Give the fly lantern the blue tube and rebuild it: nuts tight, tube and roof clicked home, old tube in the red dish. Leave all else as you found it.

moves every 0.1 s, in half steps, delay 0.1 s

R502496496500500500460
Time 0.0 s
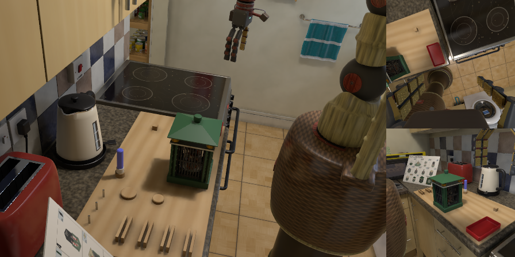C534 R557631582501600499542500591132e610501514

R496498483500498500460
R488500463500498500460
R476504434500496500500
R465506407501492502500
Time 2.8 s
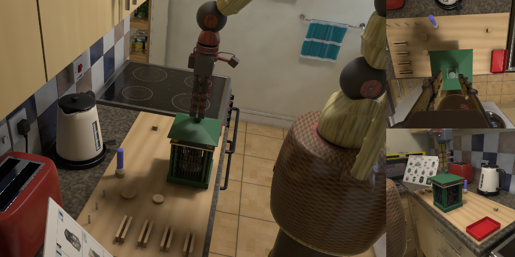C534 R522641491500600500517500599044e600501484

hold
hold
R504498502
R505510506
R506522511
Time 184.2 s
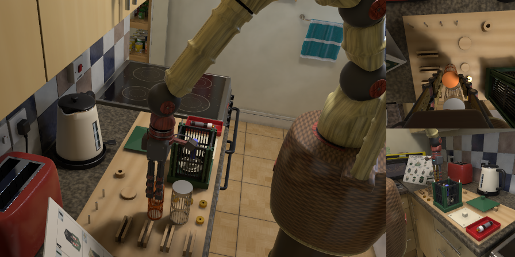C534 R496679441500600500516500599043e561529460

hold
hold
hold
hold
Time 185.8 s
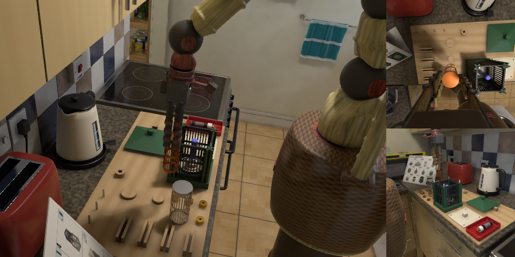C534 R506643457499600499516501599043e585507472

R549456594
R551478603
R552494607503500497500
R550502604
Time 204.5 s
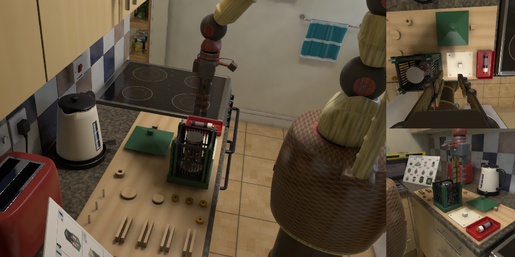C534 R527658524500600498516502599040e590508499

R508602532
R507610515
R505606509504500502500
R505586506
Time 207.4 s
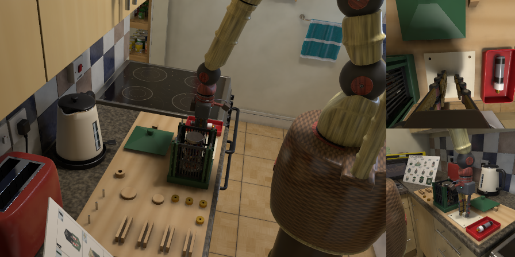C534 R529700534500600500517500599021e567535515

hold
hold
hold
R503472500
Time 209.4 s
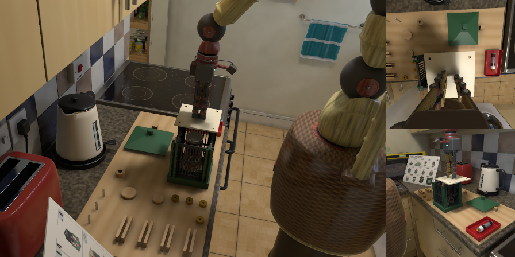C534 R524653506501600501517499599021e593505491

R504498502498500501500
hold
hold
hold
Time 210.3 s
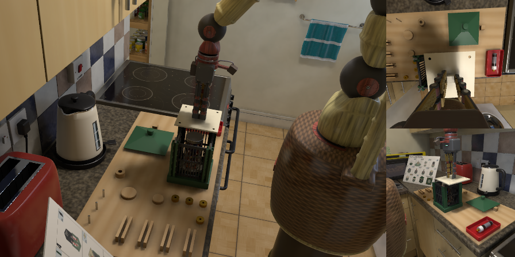C534 R524653506500600500517500599021e593505491

R495496460
R493496441
R492498437
R496504454
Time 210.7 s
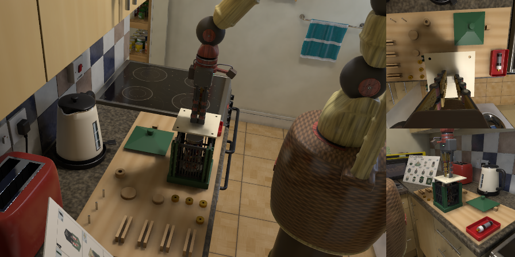C534 R523653497500600501517499599021e592505488

R498512476
R501516494
R503516500
R504510502
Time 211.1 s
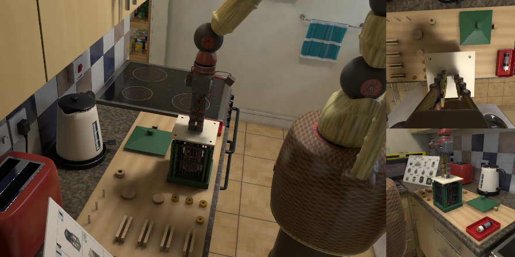C534 R522656492500600500517500599021e590506486

hold
hold
hold
hold
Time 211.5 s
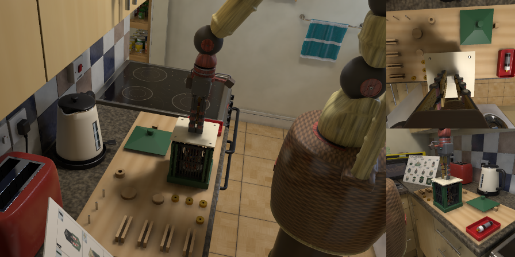C534 R522657492500600500516500599021e589507486

hold
R503502503
R504510502
R503514500
R503512500
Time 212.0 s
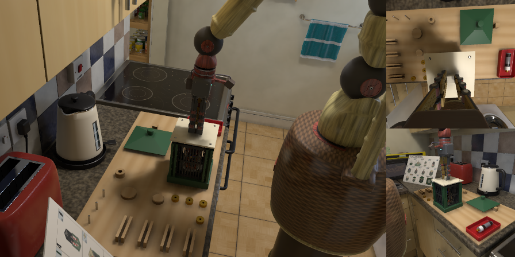C534 R522659492500600500517500599021e588508486

R503506500
hold
hold
R501498502498500501519
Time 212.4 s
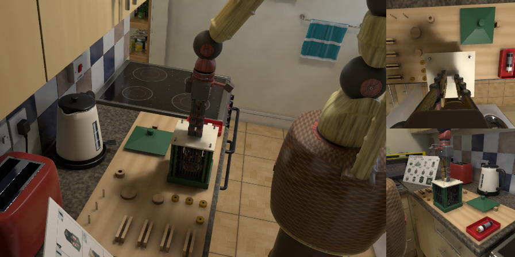C534 R522661492500600500517500599021e587509486

hold
hold
hold
hold
R504498502
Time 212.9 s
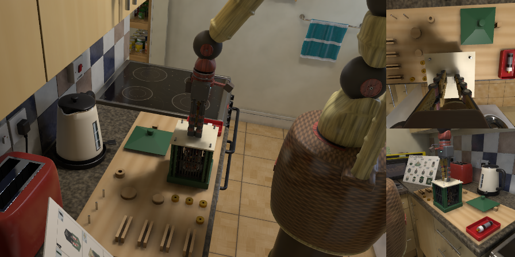C534 R522661492500600500516500599028e586509486

R506496501500500500500
hold
hold
hold
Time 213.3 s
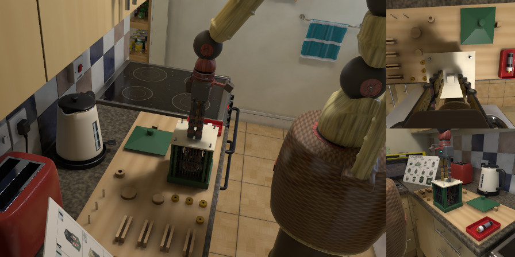C534 R522661492500600500516500599040e587509486

hold
R503474503
R502454496
R495446465
R487456431
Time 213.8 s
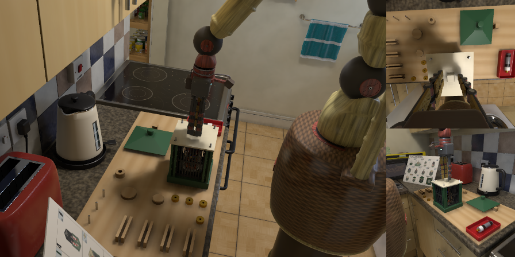C534 R521657492500600500516500599040e590507486

R478472404
R475490394
R475508394
R475522404
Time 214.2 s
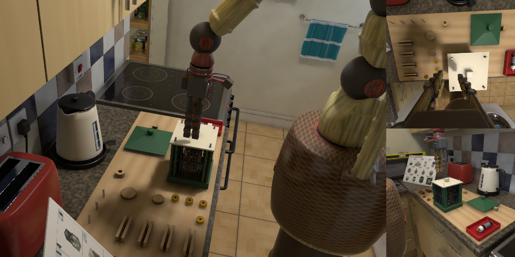C534 R517651474500600501517499599040e590505478

R481554430
R485584460
R491606486
R493610498
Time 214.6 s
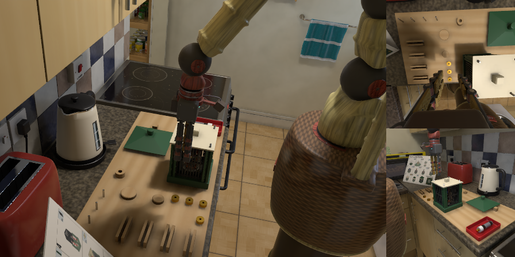C534 R513662459501600501516499599040e580512471

R496612501
R496606501
R498588501
R503562503
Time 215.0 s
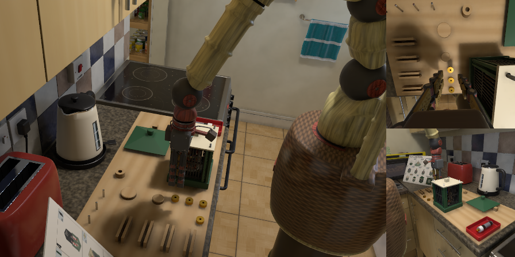C534 R510685458501600501516499599040e565526468

R505532503
hold
hold
hold
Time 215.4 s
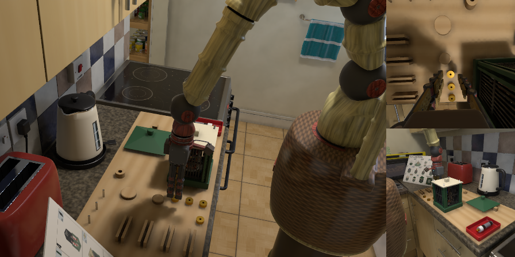C534 R510694458500600500516500599040e561532467

R501498502
hold
R501498502
hold
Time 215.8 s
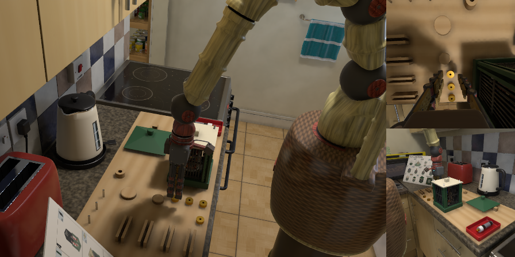C534 R510694458500600500516500599040e560532467

R504498502
R504512502
R503526500
R503536500
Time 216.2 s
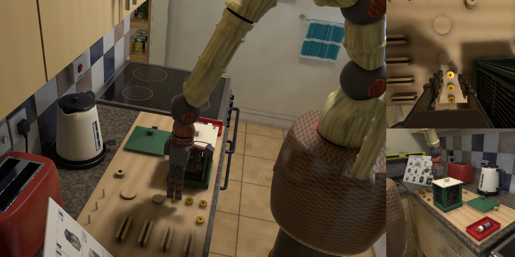C534 R510696458500600500516500599040e560533467

R503532500
R504520502
hold
hold
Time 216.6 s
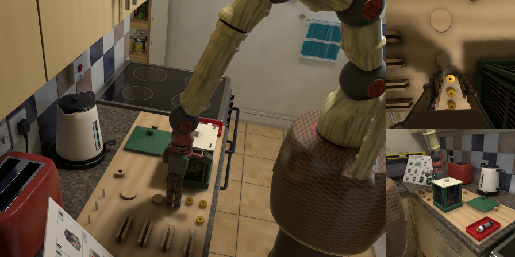C534 R510702458500600500516500599040e556538467

R504494502498500501472
R503496500
R503498500500500500500
hold
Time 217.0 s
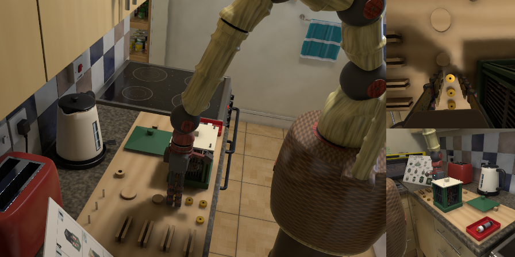C534 R511702458500600500516500599040e556538467

R501496502
hold
hold
hold
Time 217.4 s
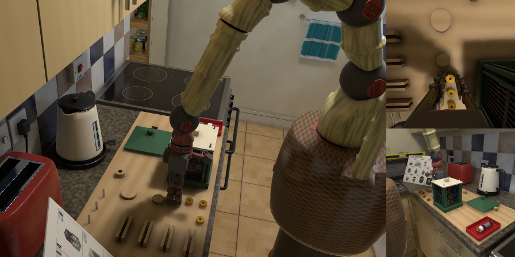C534 R510702458500600500516500599023e556538467

hold
hold
hold
hold
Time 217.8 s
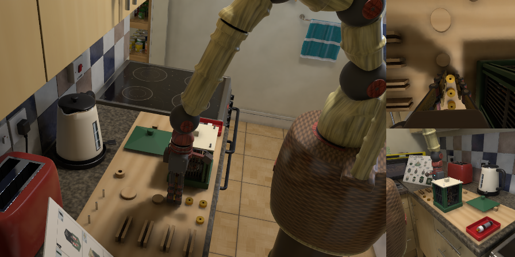C534 R510702458500600500516500599022e556538467

hold
hold
R503484500500486500500
R503468500500468500500
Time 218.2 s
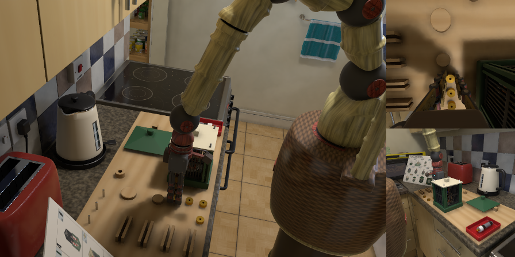C534 R510702458500600500516500599022e556538467

R503446500500442500500
R501430502500424500500
R500418503500410500500
R497412503501402502500
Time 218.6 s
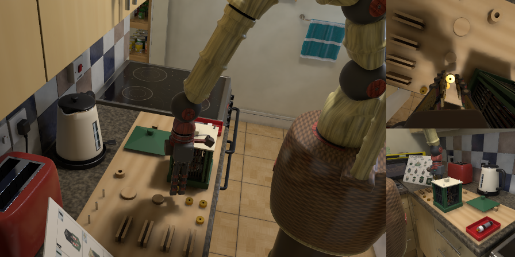C534 R510690458500600500471500596022e561531468

R495410504503400500500
R495412504502400499500
R495412504502400499500
R495412504500398500500
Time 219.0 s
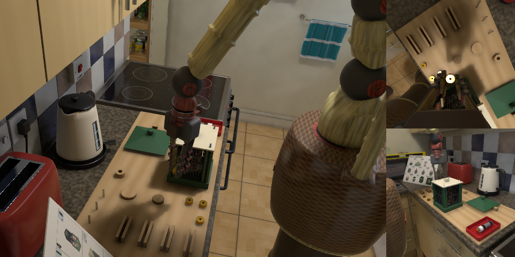C534 R509672459500600500415500553022e571520470

R495412507500398500500
R496416508502400499500
R497428518503400500500
R497442531501398502500
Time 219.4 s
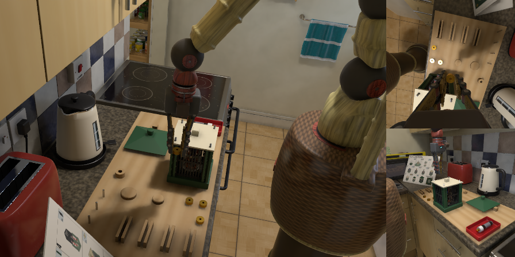C534 R507655460500600500401500483022e580511472

R498460548500398500500
R500474562500400500500
R500488570503406500500
R502496571503414500500
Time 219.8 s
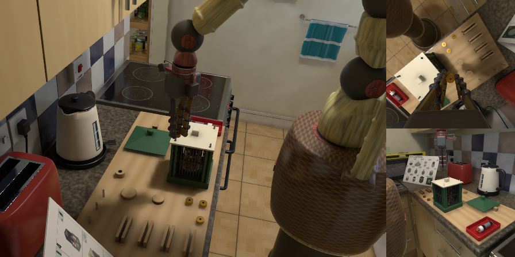C534 R507648470500600499437499422022e584508477

R503500557501432502500
R502500540501452502500
R502496519503474500500
R502496506
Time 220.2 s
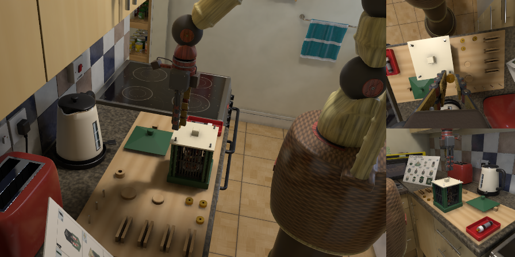C534 R506649481500600500476500403022e584508481

hold
hold
R504496502
hold
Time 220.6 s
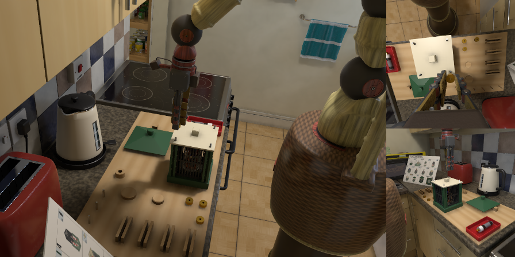C534 R506649481500600500478500403022e584508481

hold
hold
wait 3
R503512500
R503528497
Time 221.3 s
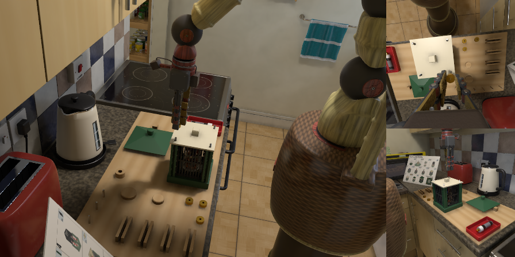C534 R506649481500600500478500403022e584508481

R503536497
R503530500
R504524502
R504520502
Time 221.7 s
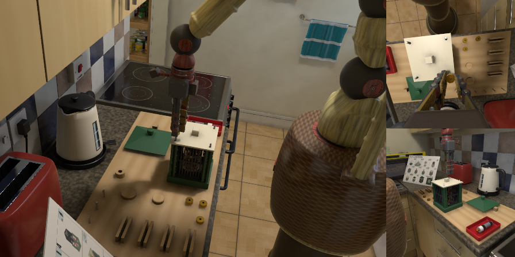C534 R506655481501600500478500403022e580511481

R504512502
hold
hold
R503496500
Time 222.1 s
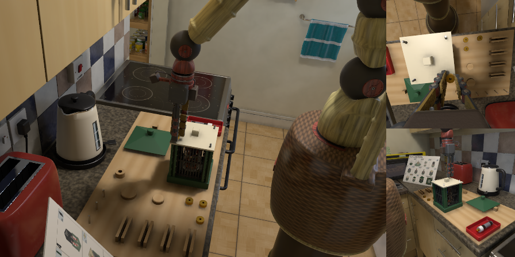C534 R506659481500600500478500403022e578512481

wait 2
R503502500
R503508500
R503512500
R501508502
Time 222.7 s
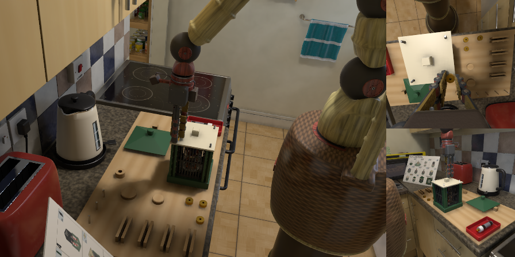C534 R506660481500600500478500403022e577513481

R501508502
R501506502
R501498502
R503492500
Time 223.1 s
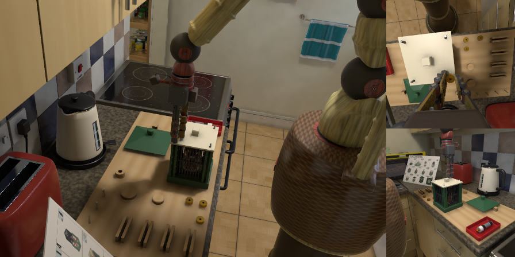C534 R506660481500600500478500403022e577513481

R503490500498500501500
hold
hold
R501494502498546501500
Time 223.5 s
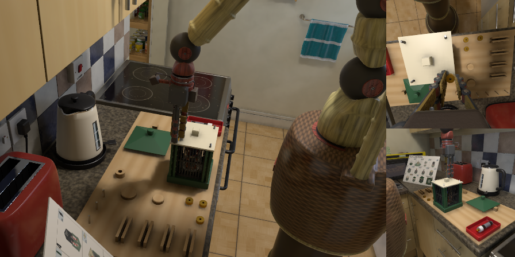C534 R506660481500600500478500403022e578513481

R503500500498592501500
R504502502500614500500
R503498500499616498500
R503498500499616498500
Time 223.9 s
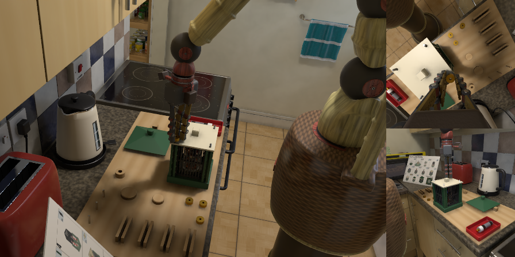C534 R506660481500600500425500434022e577513481

R504498502499614498500
R504498502498614501500
R504498502498616501500
R504498502497616500500
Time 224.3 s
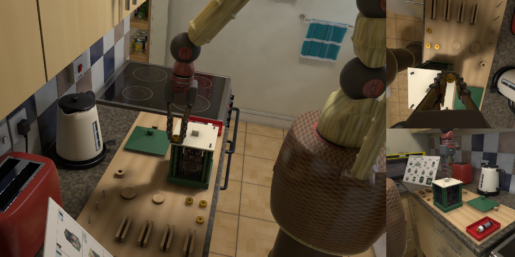C534 R506660481500600500401500511022e577513481

R506498501497616500500
R506498501499616498500
R506498501499616498500
R504498499497616500500
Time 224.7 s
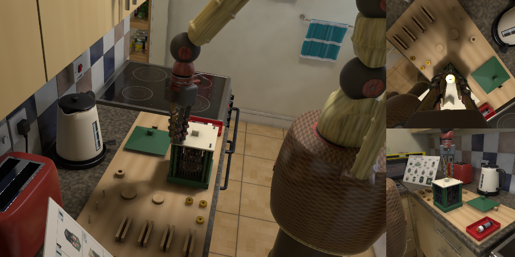C534 R506660481500600500441500581022e577513481

R504498499497614500500
R504498499497614500500
R504498499497616500500
R504498499497616500500
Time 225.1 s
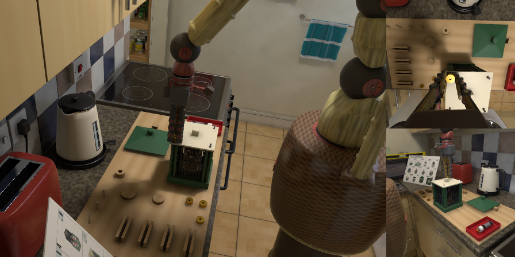C534 R506660481500600501520499598022e577513481

R504498499497616500500
R504498499496616501500
R503498497497616503500
R503498497498616501500
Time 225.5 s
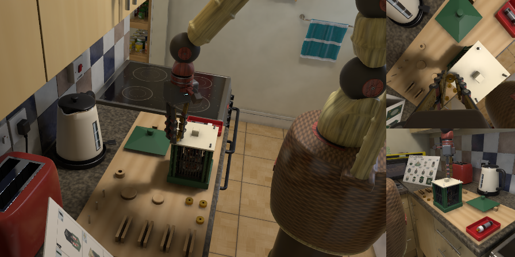C534 R506660481500600500586499551022e577513481

R503498497498614501500
R502498499498614501500
R502498499498616501500
R502498499498616501500
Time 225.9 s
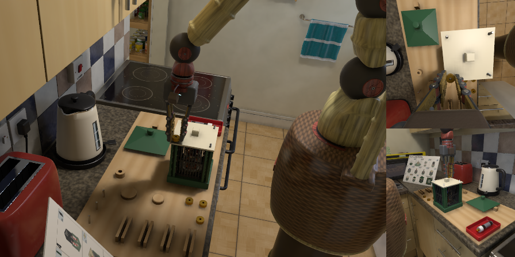C534 R506660481501600501596499471022e577513481

R502498499498616501500
R502498499498616501500
R502498499498608501510
R503498500500572503508
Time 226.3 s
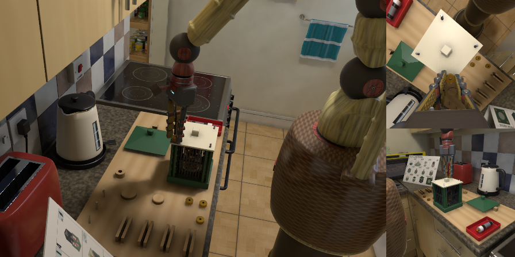C534 R506660481501600500543500410022e577513481

R503498500500532503500
R501498502498508501500
R501498502498494501500
R501496502500454500500
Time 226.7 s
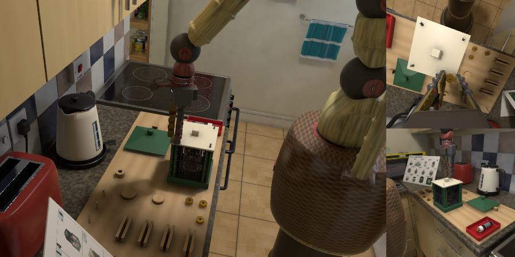C534 R506661481500600500521500402030e577513481

R504496502501412502500
R504496502501388502500
R506496501500384500500
R503496500500384500500
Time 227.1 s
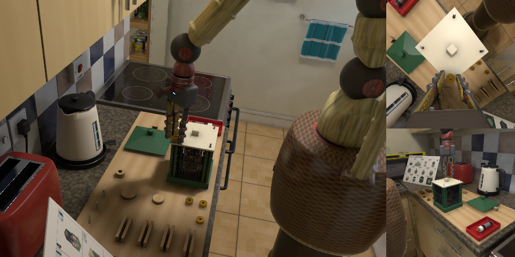C534 R506661481500600500574500433030e577513481

R501496502500384500500
R501498502501384502500
R504496502501384502500
R506496501501384502500
